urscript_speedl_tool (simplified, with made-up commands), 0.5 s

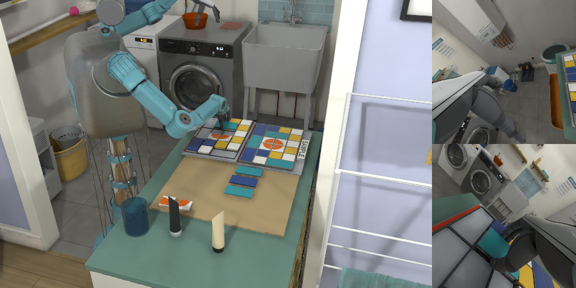R 31 1038 1888, 10 99 12, 29 -14 95, 49, tips 15 15 124, 21 78 125, 4 78 125. L -49 587 2111, 0 100 0, -89 0 -45, 96, tips 15 12 123, 21 -106 124, 4 -106 125. Base. Camera 1084, -1 52 85, 100 1 0

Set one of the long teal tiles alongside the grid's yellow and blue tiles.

right: speedl(in_tool([0.001, -0.002, 0.002, 0.00, 0.03, 0.00]), a=5)
right: rq_move(166)
right: set_thumb([0.001, -0.007, 0.001])
right: set_index([-0.001, 0.005, 0.000])
right: set_middle([0.001, 0.003, 0.000])
left: speedl(in_tool([0.000, 0.000, 0.000, 0.00, 0.00, 0.00]), a=5)
left: rq_move(0)
left: set_thumb([0.000, 0.000, 0.000])
left: set_index([0.000, 0.000, 0.000])
left: set_middle([0.000, 0.000, 0.000])
set_base([0.000, 0.000, 0.000])
